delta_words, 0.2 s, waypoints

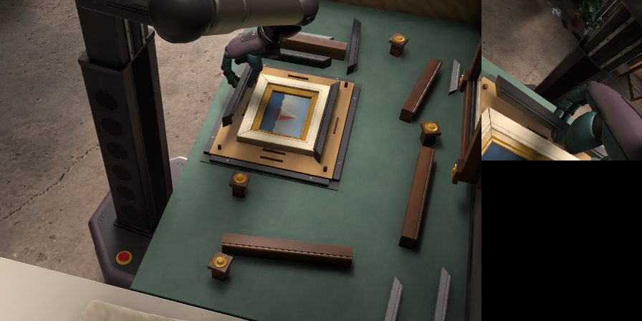R 9 948 1059, 3 100 -1, -96 3 26, 15, tips 15 33 124, 23 63 125, 6 62 126, -10 42 56, -22 42 51. Base. Camera 1043, 0 75 66, 100 0 0

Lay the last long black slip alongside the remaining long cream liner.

R left 2 down 30 near 2 tipaway 0 close 14t501520493i499490497m500489496r500501500l500500500 B500500500
